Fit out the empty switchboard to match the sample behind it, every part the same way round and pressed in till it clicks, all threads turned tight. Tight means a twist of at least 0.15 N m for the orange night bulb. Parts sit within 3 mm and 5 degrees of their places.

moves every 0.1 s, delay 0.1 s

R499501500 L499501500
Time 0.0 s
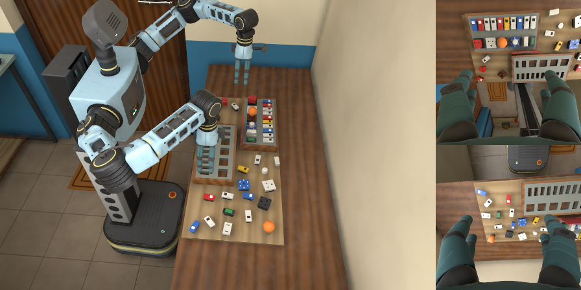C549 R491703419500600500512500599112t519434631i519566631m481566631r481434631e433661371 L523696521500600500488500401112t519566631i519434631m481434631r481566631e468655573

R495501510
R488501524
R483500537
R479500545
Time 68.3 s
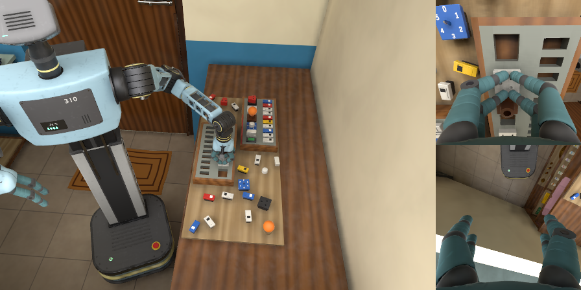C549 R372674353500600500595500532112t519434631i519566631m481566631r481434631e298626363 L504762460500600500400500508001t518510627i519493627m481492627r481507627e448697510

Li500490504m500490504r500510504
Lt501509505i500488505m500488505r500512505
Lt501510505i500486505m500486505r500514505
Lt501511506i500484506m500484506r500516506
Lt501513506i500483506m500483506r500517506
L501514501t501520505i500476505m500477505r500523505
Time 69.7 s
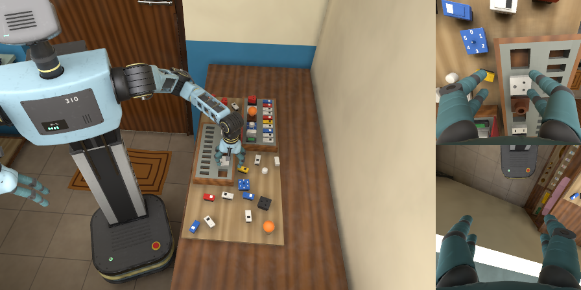C549 R373674353500600500595500532112t519434631i519566631m481566631r481434631e298626363 L512756451499600500401499514064t519539631i519459631m481458631r481540631e459698505

L550499438500512499500e560496448
L550499437499512499500e557491443
L551502438499512499500e551488439
L550505441499511499500e543488436
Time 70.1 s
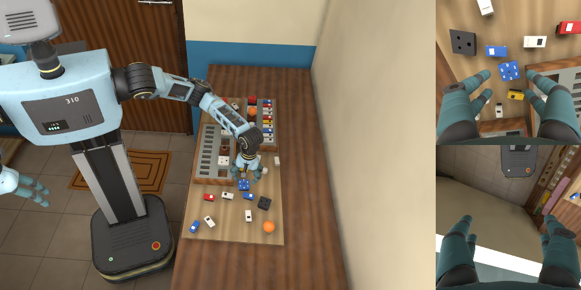C549 R373674353500600500595500532112t519434631i519566631m481566631r481434631e298626363 L528756432499600500404499526055t519535631i519464631m481464631r481536631e479698489

L542510453499509498500e530492443
L531513466499507498500
L517511481
L508507491
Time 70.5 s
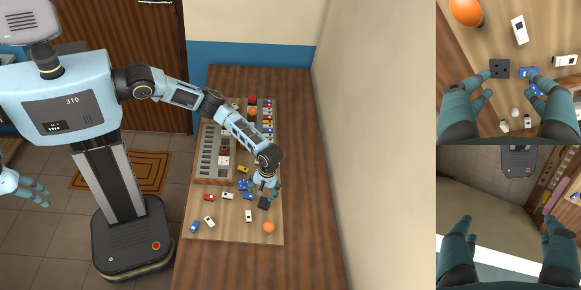C549 R374674353500600500595500532112t519434631i519566631m481566631r481434631e298626363 L543759415499600501407498537055t519535631i519464631m481464631r481536631e491695469

hold
hold
hold
hold
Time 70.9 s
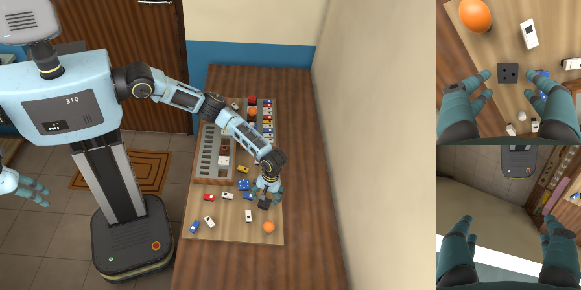C549 R374674353500600500595500532112t519434631i519566631m481566631r481434631e298626363 L545760413500600500408500538055t519535631i519464631m481464631r481536631e491695467

L500518500
L501532500
L501535500
L500527500
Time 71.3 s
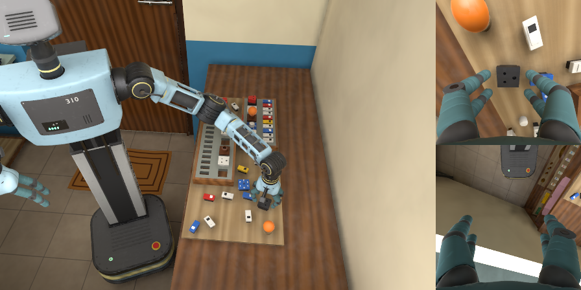C549 R373674353500600500595500532112t519434631i519566631m481566631r481434631e298626363 L545767413499600500408499538055t519535631i519464631m481464631r481536631e491697465

L500516500
Lt500495500i500505500m500506500r500494500
L499503501m500510500r500490500
Lt500495500i500505500m500505500r500495500
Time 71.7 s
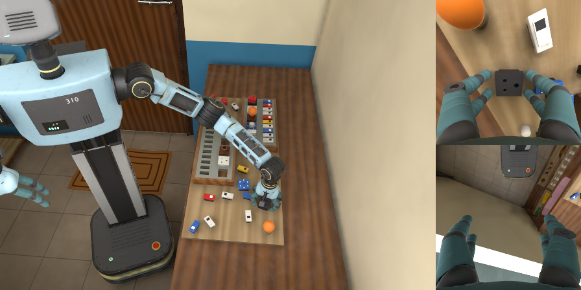C549 R373674353500600500595500532112t519434631i519566631m481566631r481434631e298626363 L545771413500600500408500538051t519533631i519466631m481466631r481534631e490698463

Lt500494500i500505500m500505500r500495500
Li500505500m500501500r500500499
Lt500499500i500505500
Lt500487496i500519495m500521494r500480495
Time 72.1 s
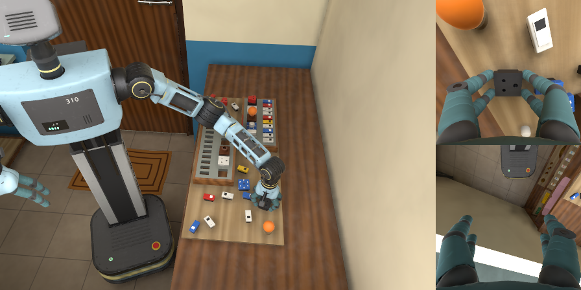C549 R373674353500600500595500532112t519434631i519566631m481566631r481434631e298626363 L545771413500600500408500538043t519529632i519470631m481470631r481530631e490698464

Lt500475491i500536486m500537485r500463486
Lt500469487i500544478m500545477r500456478
Lt500472488i500541480m500542479r500460480
Lt500475490i500539482m500539482r500463483
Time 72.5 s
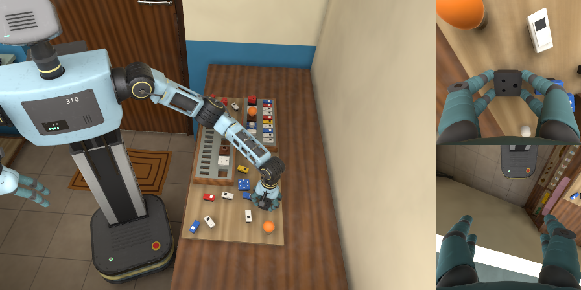C549 R374674353500600500595500532112t519434631i519566631m481566631r481434631e298626363 L545771413500600500408500538039t519526630i519471631m481472631r481527630e490698464

L499499501t499477492i500537484m500537484r500465485
Lt499478492i500536485m500536484r500466486
L500499501i500535485r500467486
Lm500535485
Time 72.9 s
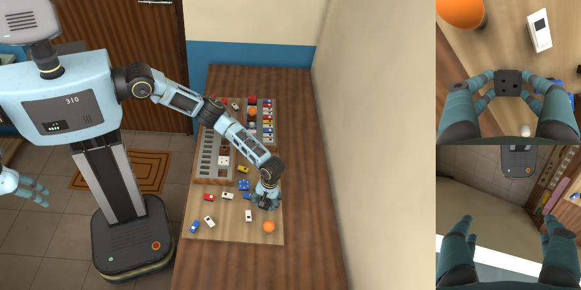C549 R374674353500600500595500532112t519434631i519566631m481566631r481434631e298626363 L545771413500600500408500538039t518527630i519471631m481471631r481527630e490698464

Lt500478493i500535486r500467487
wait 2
L496485503500493500500
L492471506500484499500e499497519
L485463512499466499500e494500530
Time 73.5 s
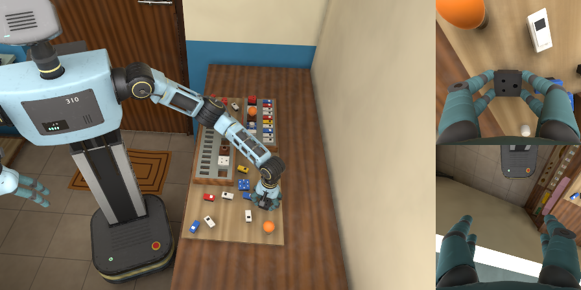C549 R374674353500600500595500532112t519434631i519566631m481566631r481434631e298626363 L545770413500600500407500537039t518527630i519471631m481471631r481527630e490698464

L478464518499449499500e486506535
L473471523499436499500e479513534
L471479525499430499500e472519529
L470486527500427499500e469521525
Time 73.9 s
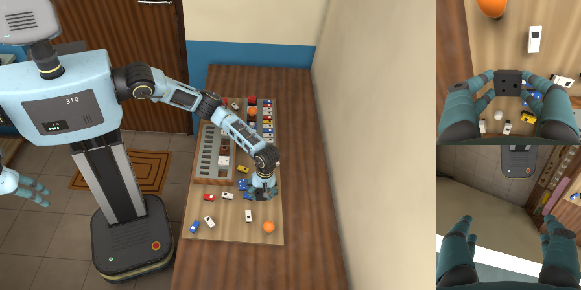C549 R373674353500600500595500532112t519434631i519566631m481566631r481434631e298626363 L538758418502600499401502483039t518527630i519471631m481471631r481527630e485701477

L470492527500426498500e471516524
L470496526501426498500t500479493i500534486r500468487e476509525
L470498526501426498500e481501527
L470500526502426499500e484497527
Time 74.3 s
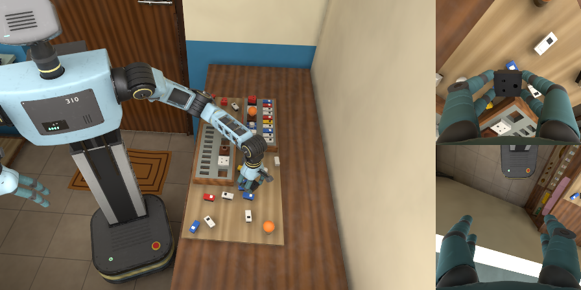C549 R373674353500600500595500532112t519434631i519566631m481566631r481434631e298626363 L530755425504600500435503424039t518527630i519471631m481471631r481527630e477704483

L470500525502426499500e487493526
L470501525502427500500e488492525
L470501524502427500500e489490524
L470502525502427500500e488490523
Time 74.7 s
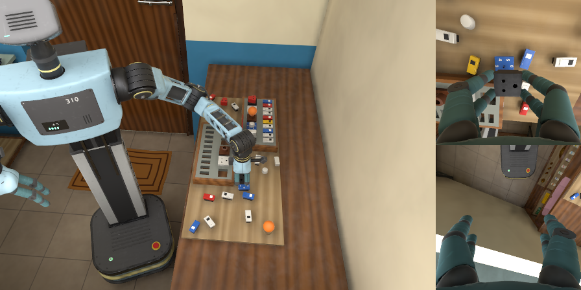C549 R373674353500600500595500532112t519434631i519566631m481566631r481434631e298626363 L520755434504600505519504402039t518527630i519471631m481471631r481527630e471702493

L470503525503427500500e483496519
L470504525503427501500e479500517
L470506524503429502500e475503515
L474509520502439502500e478501514
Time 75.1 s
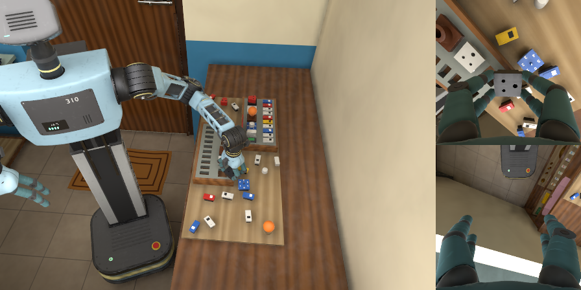C549 R373674353500600500595500532112t519434631i519566631m481566631r481434631e298626363 L511755440499600508577506437039t518527630i519471631m481471631r481527630e467701498

L480510516502453501500
L488509510501471501500
hold
hold
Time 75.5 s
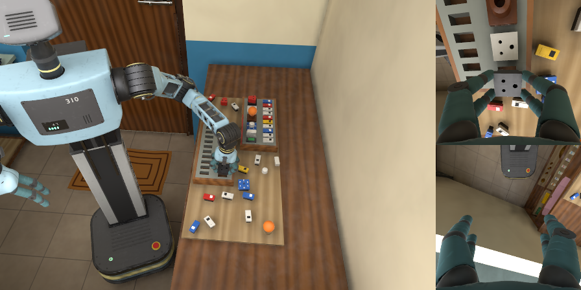C549 R373674353500600500595500532112t519434631i519566631m481566631r481434631e298626363 L504758445494600507599507489039t518527630i519471631m481471631r481527630e460702501

hold
L499501501
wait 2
L499504500501500500500
L499507500
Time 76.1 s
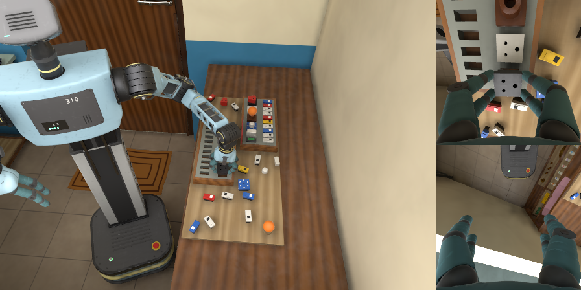C549 R373674353500600500595500532112t519434631i519566631m481566631r481434631e298626363 L504758446493599507599508494039t518527630i519471631m481471631r481527630e459702501

L500508500
L500508500
L501505499
L502504498500500499500
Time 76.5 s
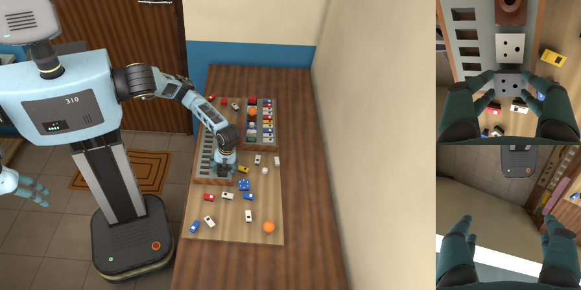C549 R373674353500600500595500532112t519434631i519566631m481566631r481434631e298626363 L504760446492599508599508494039t518527630i519471631m481471631r481527630e460703501

L501503499498499498500
L500503500496499496500
L498503502494500495500i499534485m499535485r499468488
L498503502494500494500
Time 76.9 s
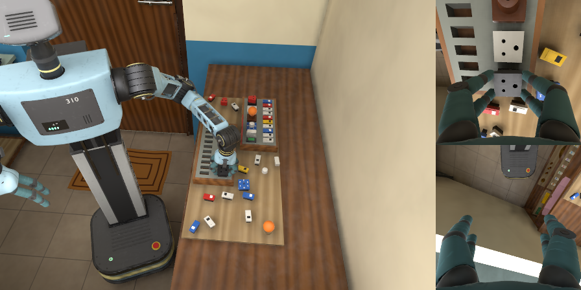C549 R373674353500600500595500532112t519434631i519566631m481566631r481434631e298626363 L504761445494600506600506494039t518527630i519471631m481471631r481527630e459703501

L498504502
L498505502i499534485m499536484r499467487
L499504502499500499500i499535485m499536484r499467486
L499503501
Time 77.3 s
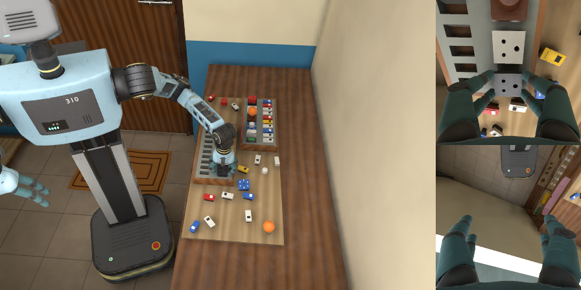C549 R373674353500600500595500532112t519434631i519566631m481566631r481434631e298626363 L504763446499600501600501494039t518527630i519472631m481472631r481527631e455703503

Lt501478493i499535484m499537484r499466486
Li499536484m499537484r499466486
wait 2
Lt500489497i499519494m499520494r499482495
Lt499500500i500500499m500499500r500499500
Lt500502500i500498500m500498500r500502500
Lt500504500i500496500m500496500r500504500
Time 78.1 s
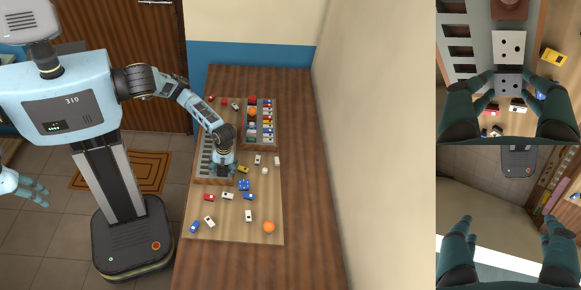C549 R373674353500600500595500532112t519434631i519566631m481566631r481434631e298626363 L504763446499600501600501494043t519529630i519469630m481469631r481529631e454703503

Lt500508500i500492500m500492500r500509500
Lt500509500i500492500m500492500r500509500
Lt500506500i500495500m500495500r500506500
hold
